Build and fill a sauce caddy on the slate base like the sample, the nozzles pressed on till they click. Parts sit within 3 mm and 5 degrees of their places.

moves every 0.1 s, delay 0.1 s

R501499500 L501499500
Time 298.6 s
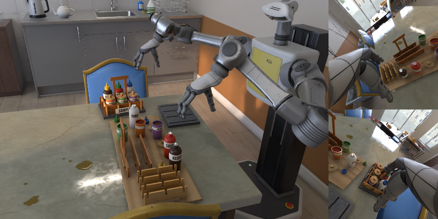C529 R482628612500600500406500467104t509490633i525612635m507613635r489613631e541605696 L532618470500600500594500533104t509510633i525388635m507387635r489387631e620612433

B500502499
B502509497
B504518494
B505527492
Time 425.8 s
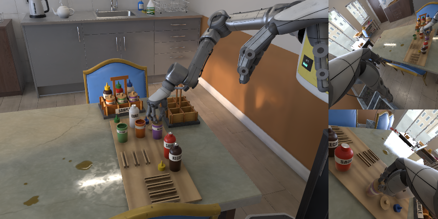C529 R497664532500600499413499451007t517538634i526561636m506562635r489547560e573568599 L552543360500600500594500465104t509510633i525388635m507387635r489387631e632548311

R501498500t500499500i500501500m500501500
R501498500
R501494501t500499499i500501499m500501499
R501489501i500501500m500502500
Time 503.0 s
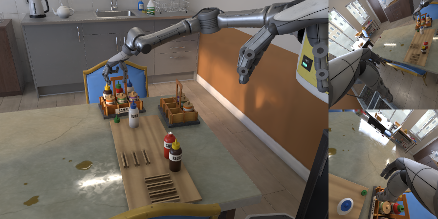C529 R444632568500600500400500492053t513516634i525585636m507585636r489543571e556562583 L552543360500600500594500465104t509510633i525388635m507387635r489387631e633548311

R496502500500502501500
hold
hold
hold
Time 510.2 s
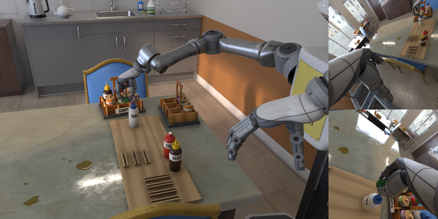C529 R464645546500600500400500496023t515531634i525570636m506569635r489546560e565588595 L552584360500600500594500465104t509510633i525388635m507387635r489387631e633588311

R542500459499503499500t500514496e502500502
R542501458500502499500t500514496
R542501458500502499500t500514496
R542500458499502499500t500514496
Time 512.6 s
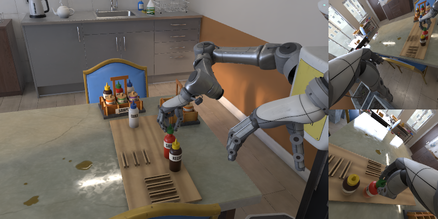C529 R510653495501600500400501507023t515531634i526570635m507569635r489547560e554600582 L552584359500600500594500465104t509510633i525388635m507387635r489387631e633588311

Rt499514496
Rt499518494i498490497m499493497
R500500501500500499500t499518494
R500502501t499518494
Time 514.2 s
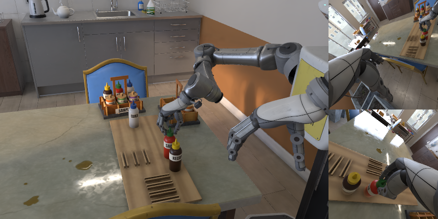C529 R510656495501600500400501507022t515531633i525570635m507569635r489547560e555603581 L552584359500600500594500465104t509510633i525388635m507387635r489387631e633588311

Rt498518495
Rt498518495
Rt498518495
Rt498518494
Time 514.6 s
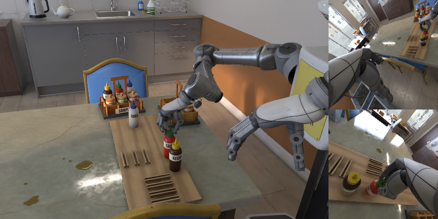C529 R510656495502600500400502507022t515531634i525570635m507569635r489547560e555603581 L552584359500600500594500465104t509510633i525388635m507387635r489387631e633588311

Rt499514496i499492498m500495498
Rt499505499i500497499m500498499
R500499501t500499500i500501500m500501500
R501496501
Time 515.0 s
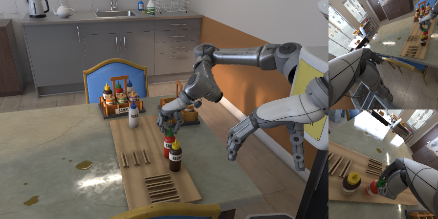C529 R510656495502600500400502507025t515529634i526571635m507570635r489547560e555603581 L552584359500600500594500465104t509510633i525388635m507387635r489387631e633588311

R502493501500500501500i500501500m500501500
R502490501t500500499
R502489501500500501500t500500499
R502492501500500501500t500499500
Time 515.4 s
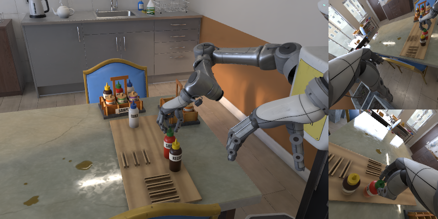C529 R510652495500600500400500507026t515529633i526571635m507571635r489547560e554601582 L552584359500600500594500465104t509510633i525388635m507387635r489387631e633588311

Rt500500501i500501500m500502500r500499503
Rr500499505
Rr500499506
Ri500498500m500499500r500498508
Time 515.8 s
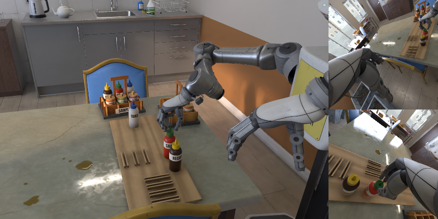C529 R510652495500600500400500507027t515529634i526572635m507572635r489545566e554601582 L552584359500600500594500465104t509510633i525388635m507387635r489387631e633588311

Rt500503500i500495500m500496500
Rt501504500m500496500
Ri500495500m500496500
Rt500503500i500495500m500495500
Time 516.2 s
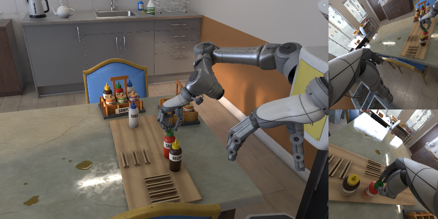C529 R510652495500600500400500507019t516532634i526567635m507568635r489544571e554601582 L552584359500600500594500465104t509510633i525388635m507387635r489387631e633588311

Rt500503500i500495500
Rt500503500i500495500m500495500
Rt500503500m500496500
Rt500503500
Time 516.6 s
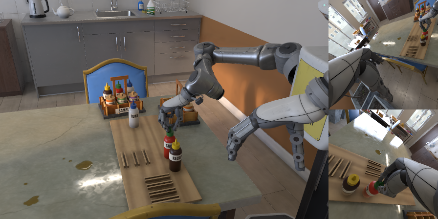C529 R510652495500600500400500507010t516536634i526561636m507562635r489544571e554601582 L552584359500600500594500465104t509510633i525388635m507387635r489387631e633588311

Rt501503500
Rt501503500
Ri499498499m500498499
Rt500506498i499496498m500496498r500500498
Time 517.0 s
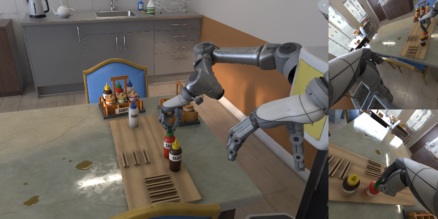C529 R510652495500600500400500507005t517539634i526561635m507561635r489544571e554601582 L552584359500600500594500465104t509510633i525388635m507387635r489387631e633588311

Rt501510497i499494498m499494498r500500497
R501500501t500508498i499494499r500500497
R501503501t500502499i499496499m500500501r500500497
R501506501t499502499i499495499m500501501r500500497
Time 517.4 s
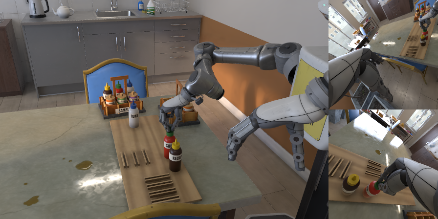C529 R510652495500600500400500507000t517542633i525558635m506556633r489544567e555601582 L552584359500600500594500465104t509510633i525388635m507387635r489387631e633588311

R501510501t500503499i499496499r500500497
R501514502t500506499i499496499m500499500r500501497
R502516502t500508498i499495499m500498499r500501497
R501517502t500508498r500501497
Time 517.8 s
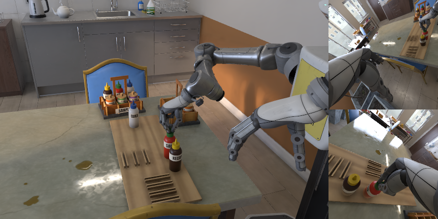C529 R510654495499600500400499507000t517541633i525557635m506556634r489545563e555603581 L553584359500600500594500465104t509510633i525388635m507387635r489387631e632588311

R502517502t500505498i500497499m500499499
Rt500503499i500498499m501500500r500501499
R502513502t500502500i500499500m500501501r500501500
R502508502t500502500i500499500r500500502
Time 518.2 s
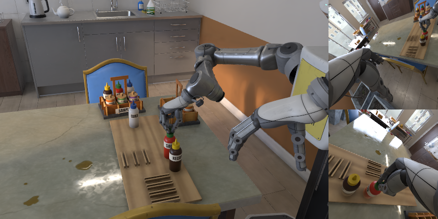C529 R510654495499600499400499507000t517541633i525557635m506556634r489546561e555603582 L553584359500600500594500465104t509510633i525388635m507387635r489387631e632588312

R502503502t500505499i499498499m500499500r500500501
R502499502t500503499m501500500
R502496502t500502500i500499500m500501500
R502495501t500501500i500499500m500501500r500499502
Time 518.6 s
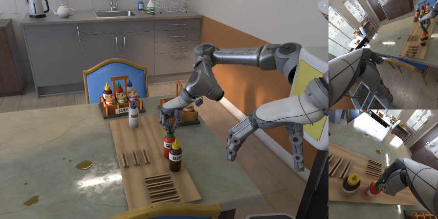C529 R510653495500600500400500507001t517541634i525558635m507557635r489546563e555602582 L552584359500600500594500465104t509510633i525388635m507387635r489387631e633588311

Rt499500500
Ri500498499m500499500r500499503
Ri500498500r500499503
Ri500499500
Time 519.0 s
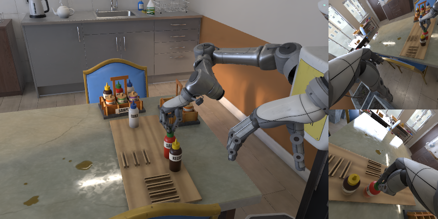C529 R511653495500600500400500507001t517540634i526557635m507557635r489544566e555602581 L552584359500600500594500465104t509510633i525388635m507387635r489387631e633588311

Ri500501500m500503500r500500502
R501498502t499497500i500505500m500507500r500500502
Rt498491501i501512501m500513501r500500503
R501497501t498487500i500516500m500515501r500499504
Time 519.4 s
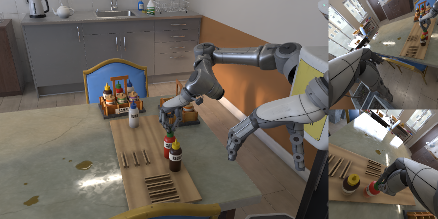C529 R511652495500600500400500507010t516537634i526562636m507564635r489544569e555602582 L552584359500600500594500465104t509510633i525388635m507387635r489387631e633588311

R501497501t498489500i500513500
R501497501e499495500
R501497501
R501497500
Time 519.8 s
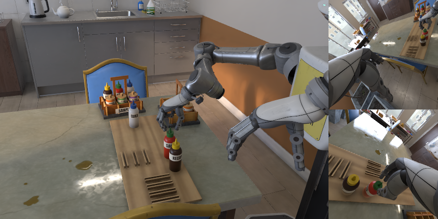C529 R511651495500600500400500507032t515526634i526575636m507575636r489543572e554600582 L552584359500600500594500465104t509510633i525388635m507387635r489387631e633588311

R501497500
R501497501500501500500
R501497501
hold
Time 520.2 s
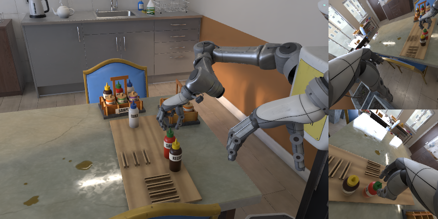C529 R511650495500600500400500508033t515526634i526575636m507575636r489543572e554600581 L552584359500600500594500465104t509510633i525388635m507387635r489387631e633588311

hold
hold
R501507501
R501514501
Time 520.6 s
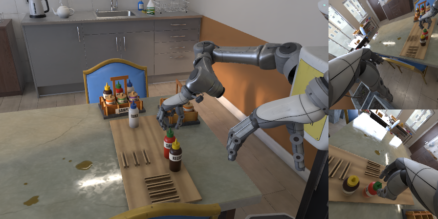C529 R511651495500600500400500508033t515526634i526575636m507575636r489543572e554600581 L552584359500600500594500465104t509510633i525388635m507387635r489387631e633588311

R501516502
R500513502
R500510501
R501507501
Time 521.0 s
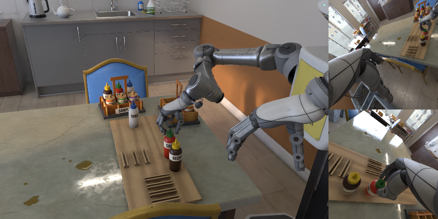C529 R510658495500600500400500508033t515526634i526575636m507575636r489543572e555604581 L552584359500600500594500465104t509510633i525388635m507387635r489387631e633588311

hold
hold
hold
Rt501504500i500496500m500496500
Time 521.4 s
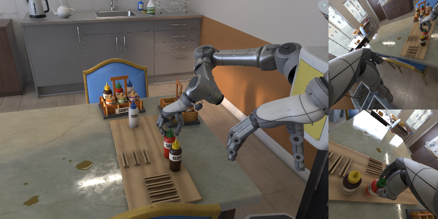C529 R511658495500600500400500508033t515526634i526575636m507575636r489543572e555605581 L552584359500600500594500465104t509510633i525388635m507387635r489387631e633588311

Rt501506500i500494500m500494500
R501500501i500494500
Rt501504500m500494500
Rt500503499i499497499m500498499
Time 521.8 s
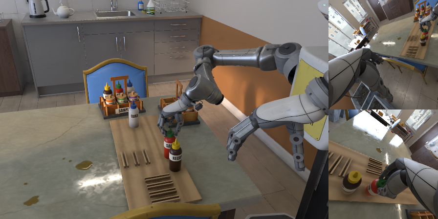C529 R510658495500600500400500508024t515530634i526570636m507570636r489543572e555605581 L552584359500600500594500465104t509510633i525388635m507387635r489387631e633588311

Rt501511497i499494498m500495497r500501497
Rt502519494i498491497m500492496r500500497
Rt502520494i498490497m500491496r500500497
R501495501t502520494i498489497r500500497
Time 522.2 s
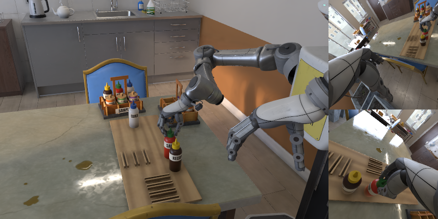C529 R511658495500600500400500508022t515531634i526570635m507569635r489543569e555605581 L552584359500600500594500465104t509510633i525388635m507387635r489387631e633588311

R501488502t501519494r500500497
R500482506500497500500t501519494r500500497
R501480512500493500500t501519494r500500497
R501480520500490500500t501519494r500501497
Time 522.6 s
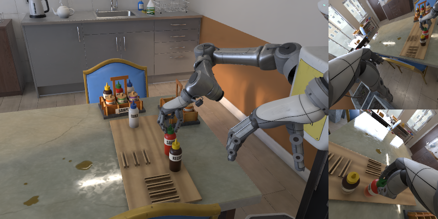C529 R510653498500600501400500504022t515532634i526570636m507569635r489544565e557601584 L552584359500600500594500465104t509510633i525388635m507387635r489387631e633588311

R502483527499486500500t501519494r500501497e524476533
R501485532499483500500t501519494r500501497e531473538
R502488536500481500500t501519494r500501498
R502489537500480500500t501519494
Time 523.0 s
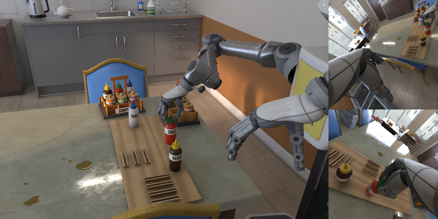C529 R511647510500600501402500480022t515532634i526570636m507569635r489545561e569591598 L552584360500600500594500465104t509510633i525388635m507387635r489387631e633588311

R502490537499480500500t501519494r500502499
R501491537499480500500t501519494
R501491537500480500500t501519494
R501491537500479499500t501519494
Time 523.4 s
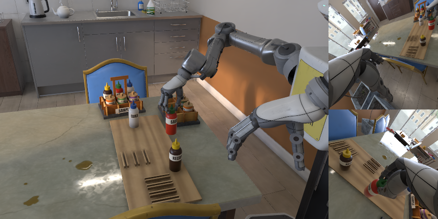C529 R512643525500600500412500453022t515532634i526570636m507569635r489547560e586580609 L552584360500600500594500465104t509510633i525388635m507387635r489387631e633588311

R502491537500479499500t501519494
R501491537500480500500t501519494
R501490537500480500500t501519494
R502491536500480500500t501519494
